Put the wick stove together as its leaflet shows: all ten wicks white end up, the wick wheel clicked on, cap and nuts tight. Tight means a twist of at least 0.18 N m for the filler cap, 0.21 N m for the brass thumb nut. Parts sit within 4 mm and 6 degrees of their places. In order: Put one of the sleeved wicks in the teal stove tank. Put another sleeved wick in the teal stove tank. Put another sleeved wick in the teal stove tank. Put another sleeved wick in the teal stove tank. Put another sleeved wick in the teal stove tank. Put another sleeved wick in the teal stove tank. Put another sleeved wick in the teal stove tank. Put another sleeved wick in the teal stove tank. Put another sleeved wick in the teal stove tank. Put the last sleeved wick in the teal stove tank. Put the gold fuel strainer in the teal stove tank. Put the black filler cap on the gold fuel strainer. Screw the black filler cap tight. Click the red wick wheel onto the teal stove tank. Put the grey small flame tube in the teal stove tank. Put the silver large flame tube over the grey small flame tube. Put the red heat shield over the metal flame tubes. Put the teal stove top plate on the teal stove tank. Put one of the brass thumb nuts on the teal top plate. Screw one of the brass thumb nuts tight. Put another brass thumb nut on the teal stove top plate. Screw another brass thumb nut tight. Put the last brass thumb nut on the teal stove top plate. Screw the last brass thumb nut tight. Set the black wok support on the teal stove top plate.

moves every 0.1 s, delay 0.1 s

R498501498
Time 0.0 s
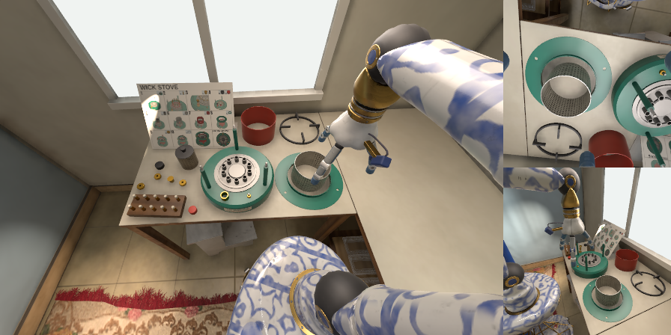C555 R550596322500600500405500530142t500418647i571541647m429541647e547530241

B500502501
B499505503
B497510506
B496516509
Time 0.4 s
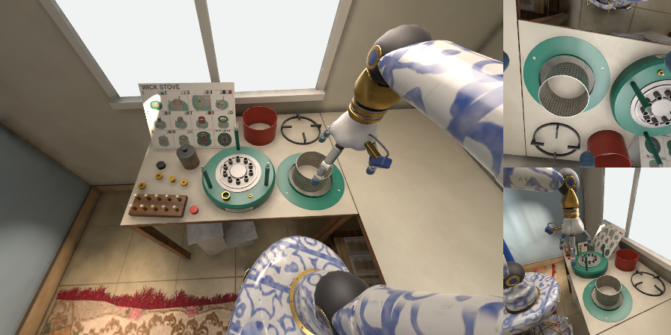C555 R550596322499600500405499530142t500418647i571541647m429541647e546531240

B496521512
B495525514
B493530516
B491534519
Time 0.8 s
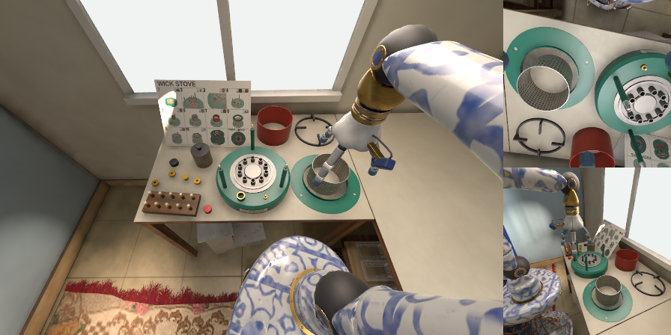C555 R552595320500600500405500530142t500418647i571541647m429541647e552530235

B491537521
B491540523
B490544524
B490546525
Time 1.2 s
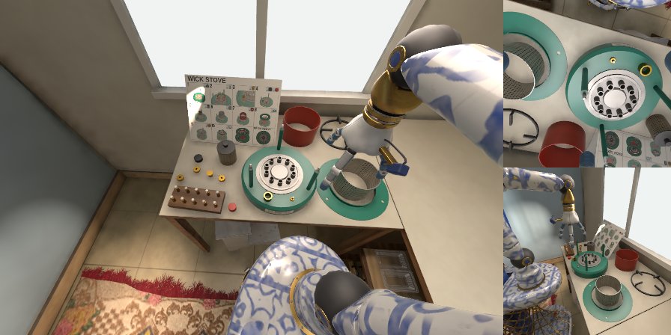C556 R556594316499600501405499530142t500418647i571541647m429541647e557530229

R499501499 B489550527
B489552528
B490549527
B491548527
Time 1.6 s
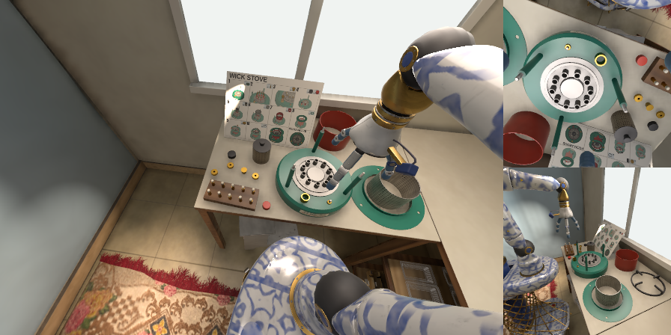C556 R563594317500600500405500530142t500418647i571541647m429541647e563530232

B491548527
B487546529
B487544526
B489541523
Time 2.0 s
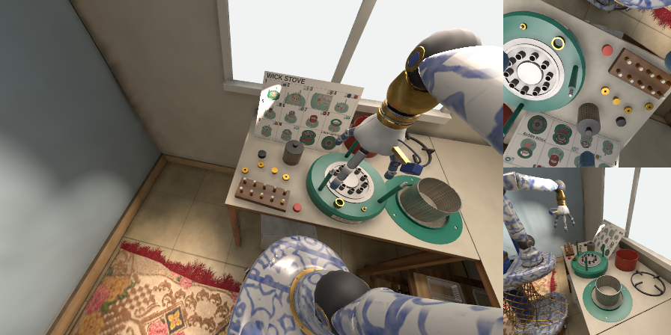C555 R564594318499600500405499531142t500418647i571541647m429541647e563530234

B488538523
B490535521
B492531517
B494527514
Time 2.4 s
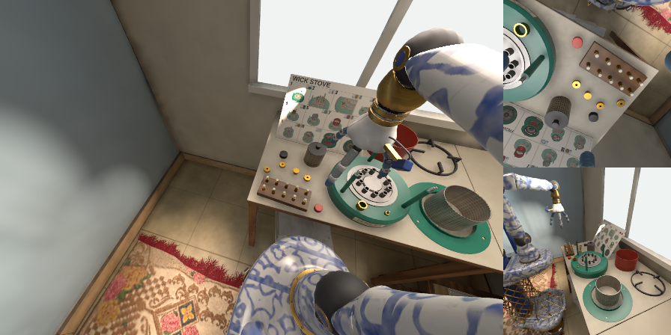C555 R560595322499600501405499530142t500418647i571541647m429541647e556530243

B497521511
B498517508
B499512505
B500506503
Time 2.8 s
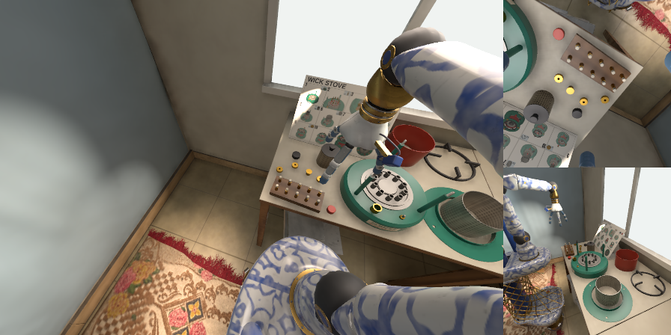C554 R558595324500600500405500530142t500418647i571541647m429541647e556530245

hold
hold
hold
hold
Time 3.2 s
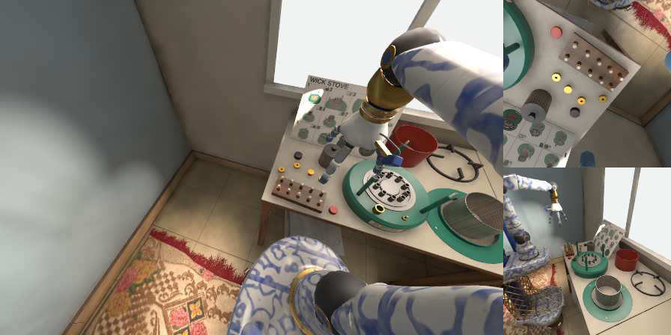C554 R558595324500600500405500530142t500418647i571541647m429541647e555530246

hold
Rt500505500i496498500m504498500
R500500502t500511500i491495500m509495500
Rt500512500i490494500m510494500
Rt500510500i491495500m509495500
Rt500507500i491495500m509495500
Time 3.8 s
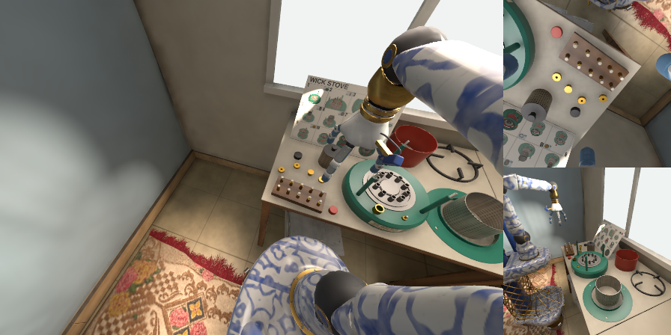C554 R558595324500600500405500530125t500429647i561535647m439535647e555530246

Rt500505500i491495500m509495500
Rt500505500i491495500m509495500
Rt500506500i491495500m509495500
R500502502t500507500i491494500m509494500
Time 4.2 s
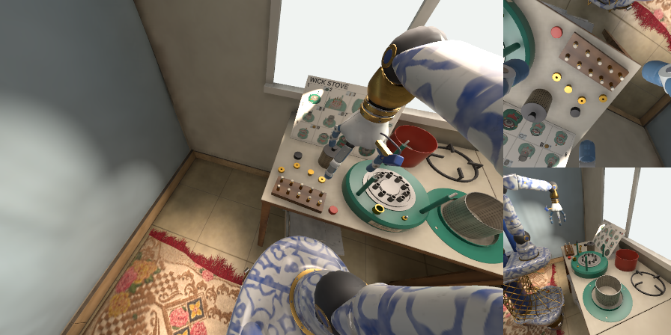C554 R558595324500600500405500530108t500436647i553530647m447530647e555530246

R500503503t500508500i491494500m509494500
Rt500508500i490494500m510494500
R499502502t500508500i490495500m510495500
Rt500508500i490494500m510494500
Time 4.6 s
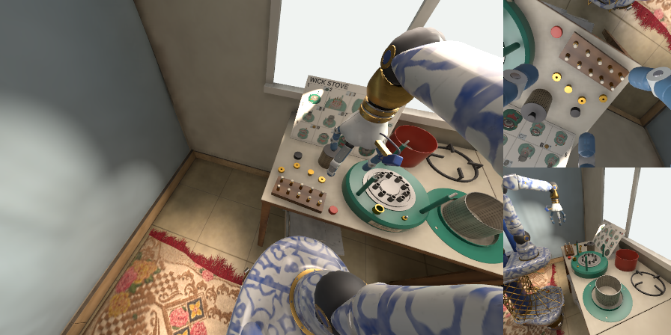C554 R558595325500600500405500531082t500446647i541523647m459523647e554530246

Rt500508500i489494500m511494500
Rt500510500i489494500m511494500
Rt500512500i489494500m511494500
Rt500512500i490494500m510494500
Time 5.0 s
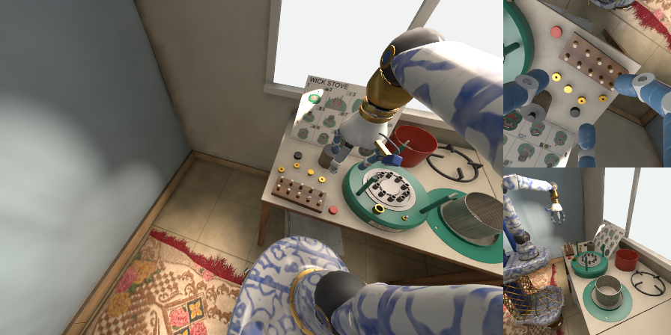C554 R558596325500600500405500530057t500457647i529517647m471517647e554530246

R500501503500500499500t500513499i495497499m505497499
R501500506500501498500t500513499i496497499m504497499
R502500509500501498500t500504499i494496498m506496498e495500496
R502500511501501497500i499500500m501500500e491499498
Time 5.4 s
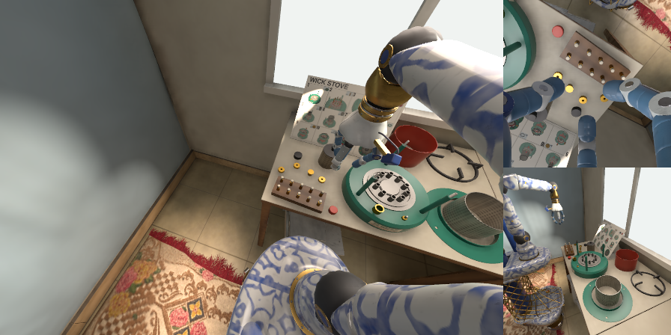C554 R558595326501600500405501531035t500472646i521512646m479512646e553530248

R503501514501502496500t500503500i499500500m501500500e490499501
R504502517500503496500t500504501i501501501m499501501e490500506
R505505520499502496500e491500510
R507507521499502497500t500502499i497498499m503498499e494500511
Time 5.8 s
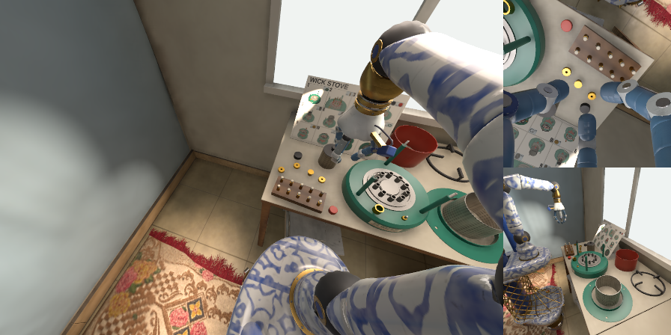C554 R560595332507600500406506534031t500475647i520511646m480511646e548529255

R509509521499502498500t500502500i501500500m499500500e497500513
R510511522499502500500i501500500m499500500
R511512521500502501500
R512512520500502502500e507502509
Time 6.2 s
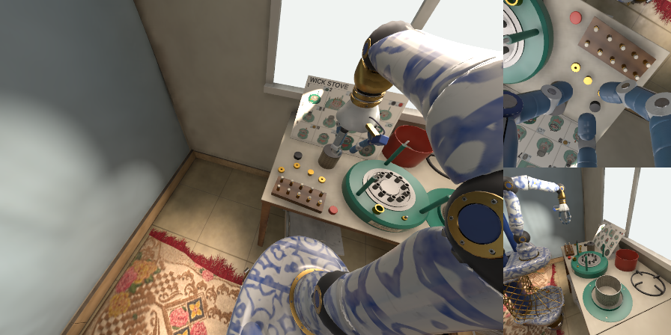C554 R564599340509600499407509537029t500476647i519511646m481511646e548530263

R513511518500502503500e512502507
R513510515501502504500e511501503
R510508512502502504500e508501499
R508505510502502503500e505500497
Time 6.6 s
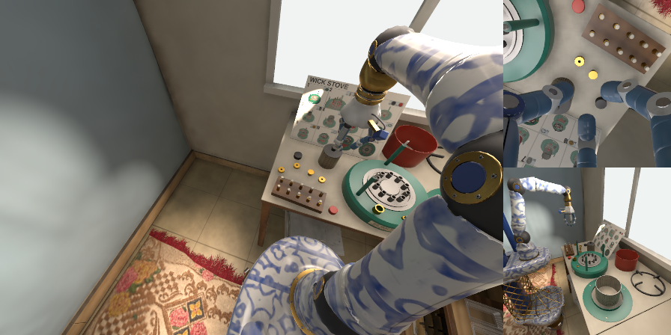C554 R570603348503600499408503540030t500477647i520511646m480511647e556532272

R507504507501501502500e502499495
R504503504
hold
R500501502
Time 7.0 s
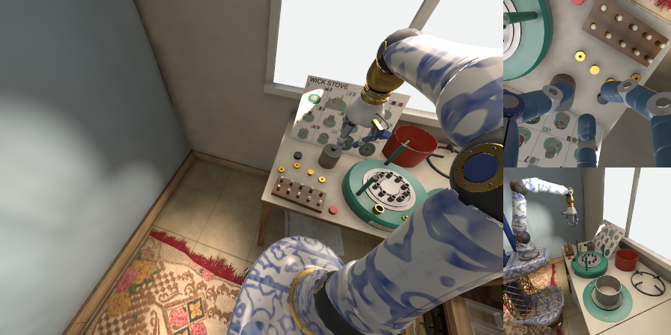C554 R572604350500600500409500541030t500477647i520511646m480511647e558533273

hold
hold
R500508500500500501500
R499515498
R499523497
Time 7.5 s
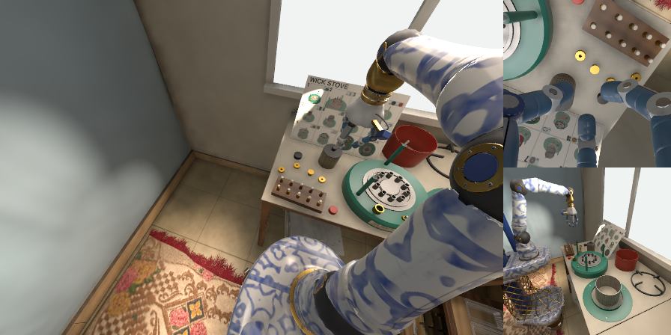C554 R572606349500600500409500541030t500477647i520511647m480511647e558533273

R498530496
R498537495
R497543493
R497545493
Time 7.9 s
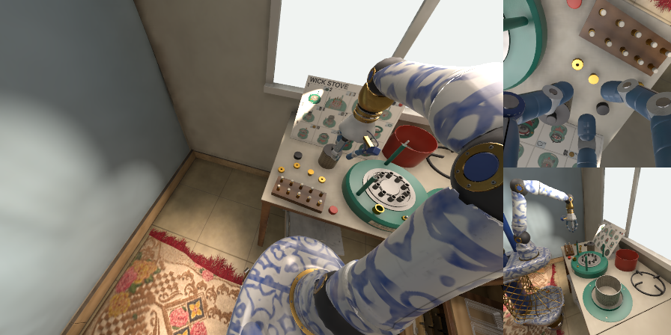C554 R571620347500600500409500541030t500477647i520511647m480511647e559533274

R498546493
R498545493
R498545492
R498542493
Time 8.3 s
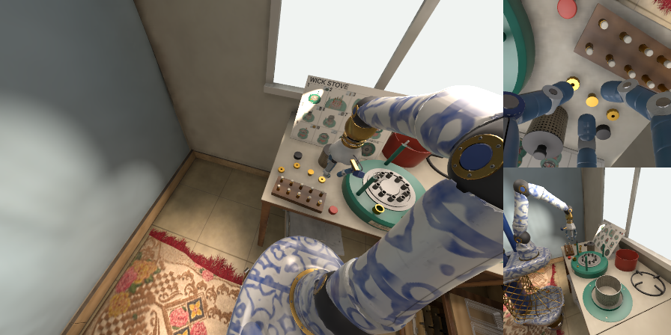C554 R570638343499600500409500541030t500477647i520511647m480511647e561535277

R498537495
R498532497
R499526498
R499518500
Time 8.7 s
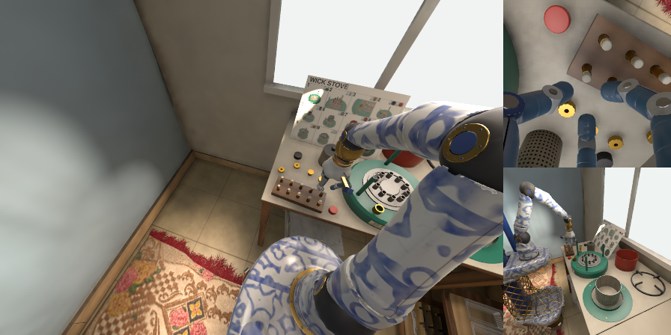C554 R569655340500600500409500541030t500477647i520511647m480511647e565538284

R499512501
R500506501
hold
hold
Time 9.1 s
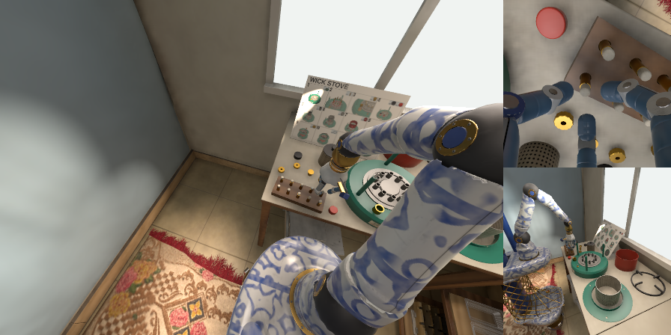C554 R569660339500600500409500541030t500477647i520511647m480511647e566540287

hold
R501510502t500503500i498499500m502499500
R501517501t500505500i496498500m504498500
R501517501t500506500
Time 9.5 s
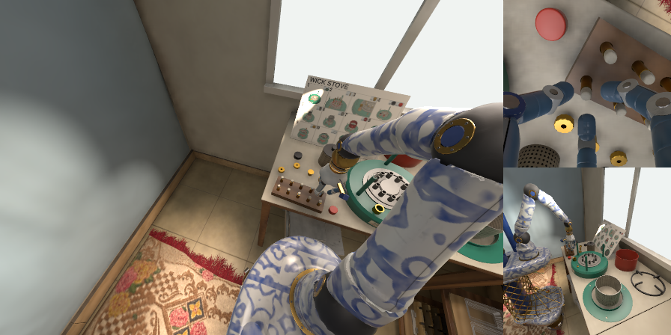C554 R570663339500600500409500542027t500479647i519511647m481511647e567541289

R499513501t500506500i496498500m504498500
R499508501t500505500i496498500m504498500
Rt500505500i496498500m504498500
Rt500505500i496498500m504498500
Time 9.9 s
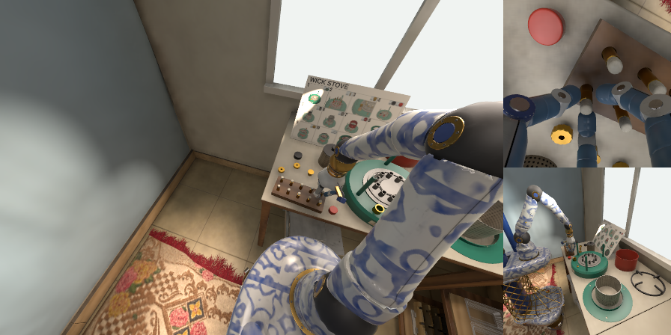C554 R569667339500600500409500542015t500486647i514508647m486508647e568542291

Rt500505500i495498500m505497500
Rt500506500i495497500
R500500502t500501500i499499500m505497500
R500494502t500503498i496497498m504498498
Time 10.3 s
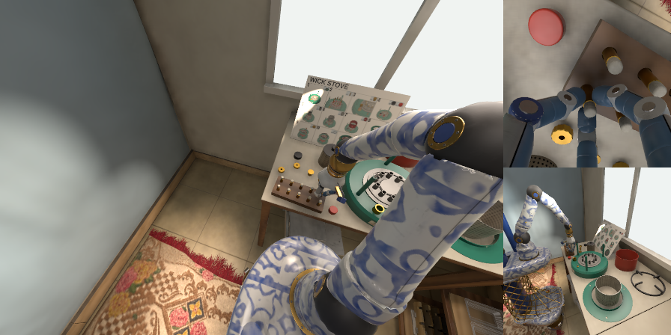C554 R570666339500600500409500542009t500490648i512507648m489507648e568542291

R500486501t500507495i491494494m509495494
R500475501t500511494i486492492m512493492
R500467502t500509496i489494494m509495495
R502458502t500509496i488494493m510494494
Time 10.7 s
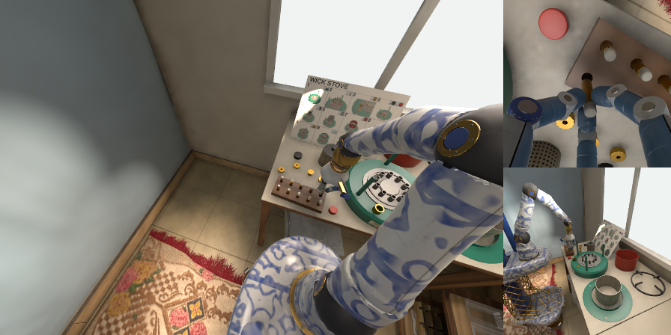C554 R570655339500600500409500542007t500490646i511507647m490506646e565538283

R503451502t500510495i487492492m511494493
R506448503499499500500t500511494i486491491m513493492
R511449505
R519452507
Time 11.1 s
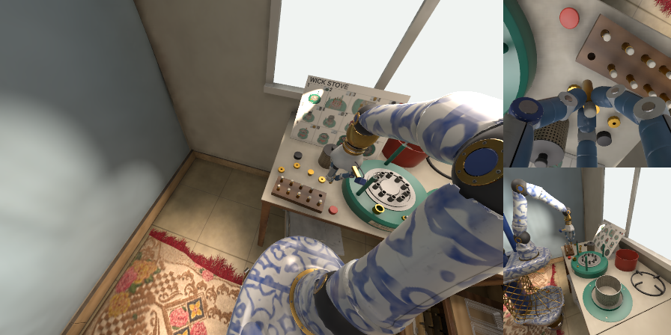C554 R572635340500600500409500541006t500491646i511507647m490506646e560534274

R528458509i486492492
R538472512499499500500
R547487514
R553496511500499500500
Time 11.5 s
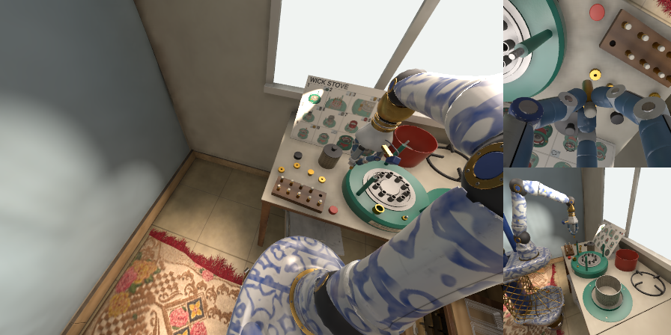C554 R589618345500600500408500540006t500491646i511507647m490506646e563534274

R555501506
R554503498
R553504490500499499500
R551504482
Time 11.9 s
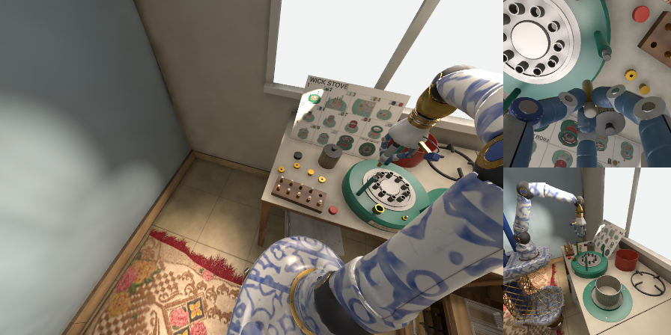C554 R613618344499600500408500538006t500491646i511507647m490506646e574538278

R548506478
R543514477500499500500t500509496i488492493m511495494
R539525478t500508496i490493494m510496495
R528534484i488492493m511495494e513503491
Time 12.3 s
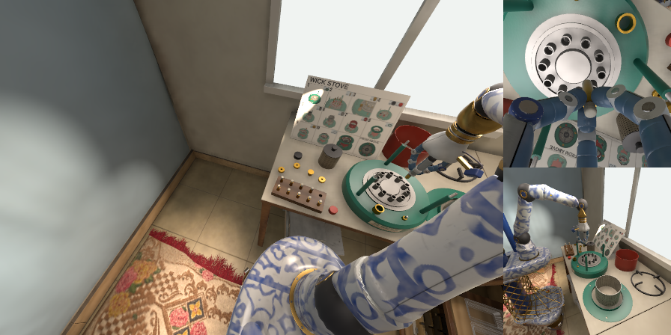C554 R633624333499600500407499537006t500491647i511507647m490506646e582542277

R517538491t500510495i487492492m512494493
R508535496t500511494i486491491m513493492
R503530499500499499500
R501521501
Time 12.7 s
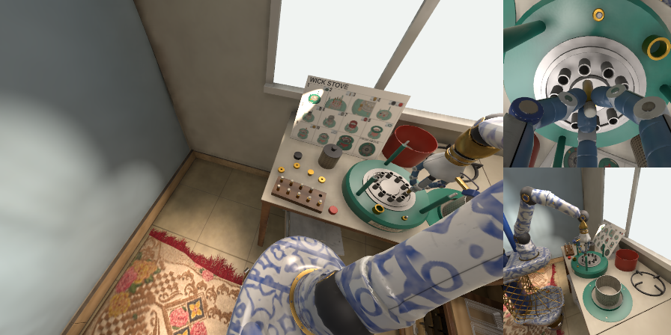C554 R637638330499600500407499537006t500491646i511507646m490506646e587545277

R500514502
R500507502
R500503501
hold
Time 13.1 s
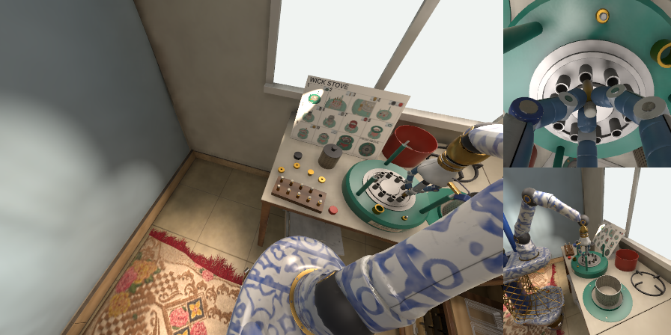C554 R638643330500600500407500536006t500491646i511507646m490506646e589546279

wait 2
R501502501
R502504500
R502505500
R501506501
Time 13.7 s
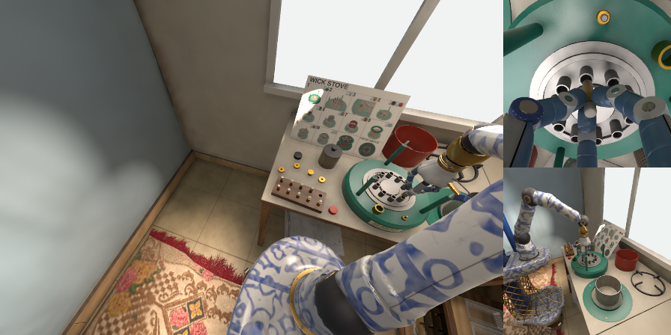C554 R638644330500600500407500537006t500491646i511507646m490506646e590547279

R500506502
R500506502
R500506501
R500507501
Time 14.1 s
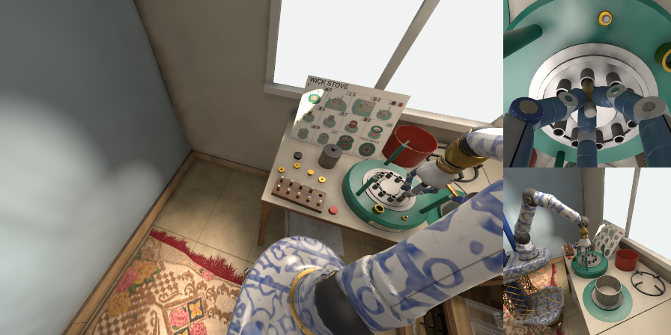C554 R638646330500600500407500537006t500491646i511507646m490506646e590547279

R500507501
R500506501
R500506502
R500506502m513494493
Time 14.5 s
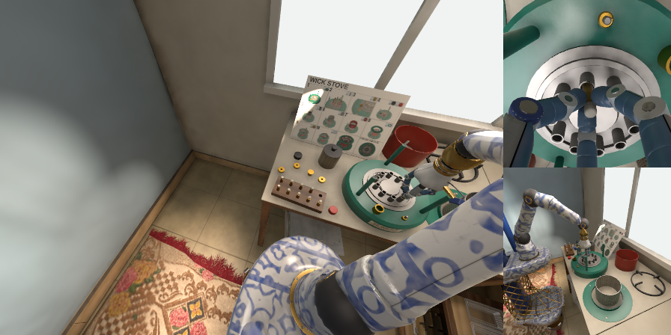C554 R638648330500600500407500537006t500491646i511507646m490506646e591548279

R500506501t501509496i488493493m511495495
R500506501
R500506501m511495494
R500506502
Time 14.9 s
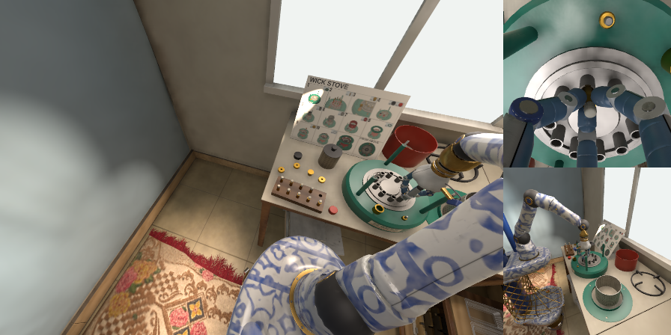C554 R638650330500600500407500537006t500491647i511507647m490506647e592549280

R500505502
Rt501510495i487492492
Rt501511494i485491491m512494493
Rt501511494
Rt500508496i489494494m509496495
R499501501t500503499i496498498m503499499
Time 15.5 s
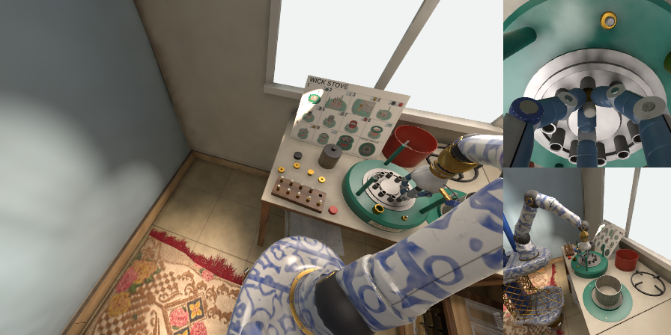C554 R638651330500600500407500537006t500491647i511506646m490506646e592549280

Rt500499500i501500500m499500500
R500501502t500499500i501501500m499501500
R500500502t500498500i502501500m499501500
R500495501t500498500i502501500m498502500
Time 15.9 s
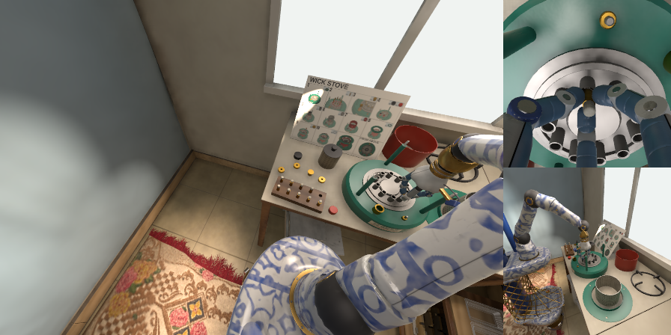C554 R638651330500600500407500537011t500488647i513507647m488506647e592549280

R500487501t500493500i505503500m495503500
R499478501499501500500t500491499i506504500m494504500
R497470500t500493499i504502500
R490463497500503500500i502501500
